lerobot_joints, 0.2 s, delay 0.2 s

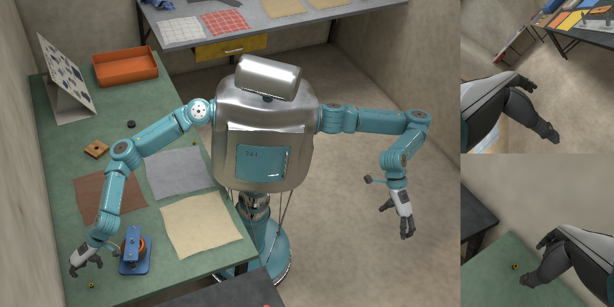R joints 54 61 -47 71 36 -73 71, 533 -593 112, 0 0 -100, 47 -88 0, 45, tips 15 4 125, 15 85 125, 6 43 74. L joints 119 93 -101 131 64 -85 65, 400 430 282, 0 0 -100, -88 -47 0, 96, tips 15 12 123, 21 -106 124, 4 -106 125. Torso joints 344. Base. Camera 1261 -132 1512, -68 1 -73, -3 100 3
{"right_j1.pos": 53.6, "right_j2.pos": 60.7, "right_j3.pos": -47.1, "right_j4.pos": 70.5, "right_j5.pos": 35.7, "right_j6.pos": -73.3, "right_j7.pos": 70.7, "right_grip.pos": 47, "right_thumb_x.pos": 15.2, "right_thumb_y.pos": 4.2, "right_thumb_z.pos": 124.7, "right_index_x.pos": 15.0, "right_index_y.pos": 85.0, "right_index_z.pos": 125.2, "right_middle_x.pos": 5.9, "right_middle_y.pos": 43.4, "right_middle_z.pos": 74.1, "left_j1.pos": 119.1, "left_j2.pos": 92.9, "left_j3.pos": -100.7, "left_j4.pos": 130.8, "left_j5.pos": 63.7, "left_j6.pos": -84.6, "left_j7.pos": 65.2, "left_grip.pos": 100, "left_thumb_x.pos": 15.2, "left_thumb_y.pos": 12.0, "left_thumb_z.pos": 123.1, "left_index_x.pos": 21.2, "left_index_y.pos": -105.7, "left_index_z.pos": 124.2, "left_middle_x.pos": 4.1, "left_middle_y.pos": -106.2, "left_middle_z.pos": 125.3, "t1.pos": 343.7, "forward.pos": 0.0, "left.pos": 0.0, "turn_left.pos": 0.0}

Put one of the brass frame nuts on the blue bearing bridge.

{"right_j1.pos": 52.2, "right_j2.pos": 59.4, "right_j3.pos": -47.4, "right_j4.pos": 68.3, "right_j5.pos": 34.7, "right_j6.pos": -70.8, "right_j7.pos": 71.2, "right_grip.pos": 25, "right_thumb_x.pos": 15.2, "right_thumb_y.pos": 20.5, "right_thumb_z.pos": 124.4, "right_index_x.pos": 15.0, "right_index_y.pos": 72.0, "right_index_z.pos": 125.3, "right_middle_x.pos": 5.9, "right_middle_y.pos": 43.4, "right_middle_z.pos": 74.0, "left_j1.pos": 119.1, "left_j2.pos": 92.9, "left_j3.pos": -100.7, "left_j4.pos": 130.8, "left_j5.pos": 63.7, "left_j6.pos": -84.6, "left_j7.pos": 65.2, "left_grip.pos": 100, "left_thumb_x.pos": 15.2, "left_thumb_y.pos": 12.0, "left_thumb_z.pos": 123.1, "left_index_x.pos": 21.2, "left_index_y.pos": -105.7, "left_index_z.pos": 124.2, "left_middle_x.pos": 4.1, "left_middle_y.pos": -106.2, "left_middle_z.pos": 125.3, "t1.pos": 343.7, "forward.pos": 0.0, "left.pos": 0.0, "turn_left.pos": 0.0}
